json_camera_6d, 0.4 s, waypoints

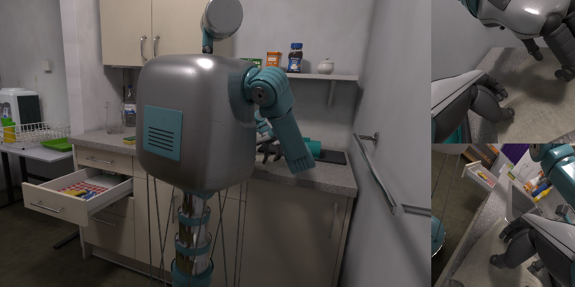R 207 79 1268, -6 96 26, -78 -21 59, 42, tips 15 18 125, 21 75 125, 4 75 125. L 287 75 1363, -4 97 24, -78 -18 60, 28, tips 15 -26 124, 21 -68 125, 4 -68 125. Base. Camera 706, 5 -97 -25
{"right": {"position": [0.207, 0.079, 1.268], "rotation": [-0.626, 0.162, -0.763, -0.778, -0.207, 0.594], "gripper": 0.042, "thumb": [0.015, 0.018, 0.125], "index": [0.021, 0.075, 0.125], "middle": [0.004, 0.075, 0.125]}, "left": {"position": [0.287, 0.075, 1.363], "rotation": [-0.627, 0.158, -0.763, -0.778, -0.183, 0.601], "gripper": 0.028, "thumb": [0.015, -0.026, 0.124], "index": [0.021, -0.068, 0.125], "middle": [0.004, -0.068, 0.125]}, "base": [0.000, 0.000, 0.000]}

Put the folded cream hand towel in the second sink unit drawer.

{"right": {"position": [0.207, 0.079, 1.268], "rotation": [-0.626, 0.162, -0.763, -0.778, -0.207, 0.594], "gripper": 0.042, "thumb": [0.015, 0.019, 0.125], "index": [0.021, 0.075, 0.125], "middle": [0.004, 0.075, 0.125]}, "left": {"position": [0.287, 0.078, 1.363], "rotation": [-0.627, 0.158, -0.763, -0.778, -0.183, 0.601], "gripper": 0.022, "thumb": [0.015, -0.031, 0.124], "index": [0.021, -0.065, 0.125], "middle": [0.004, -0.064, 0.125]}, "base": [0.000, 0.000, 0.000]}
